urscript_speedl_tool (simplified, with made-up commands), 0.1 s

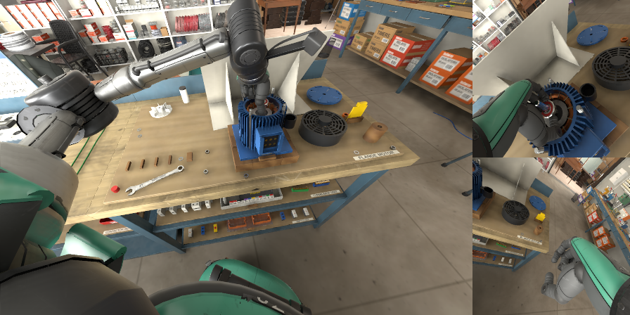R 425 137 98, 0 100 1, 19 -1 98, 11, tips 18 29 106, 17 66 108, 7 43 74, -10 40 66, -22 39 60. L 58 256 383, 10 99 -1, -11 0 -99, 11, tips 18 -28 106, 18 -61 107, 6 -46 62, -10 -42 56, -22 -41 51. Base. Head 21 43. Camera 413, -4 77 64, 100 5 0

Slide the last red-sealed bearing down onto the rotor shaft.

right: speedl(in_tool([0.000, 0.000, 0.000, 0.00, 0.00, 0.00]), a=5)
right: rq_move(226)
right: set_thumb([0.000, 0.000, 0.000])
right: set_index([0.000, 0.000, 0.000])
right: set_middle([0.000, 0.000, 0.000])
right: set_ring([0.000, 0.000, 0.000])
right: set_little([0.000, 0.000, 0.000])
left: speedl(in_tool([0.000, 0.000, 0.000, 0.00, 0.00, 0.00]), a=5)
left: rq_move(255)
left: set_thumb([0.000, -0.014, -0.003])
left: set_index([0.003, 0.015, 0.001])
left: set_middle([0.000, 0.000, 0.000])
left: set_ring([0.005, -0.011, -0.011])
left: set_little([0.000, 0.000, 0.000])
set_base([0.000, 0.000, 0.00])
set_head([0.00, 0.00])
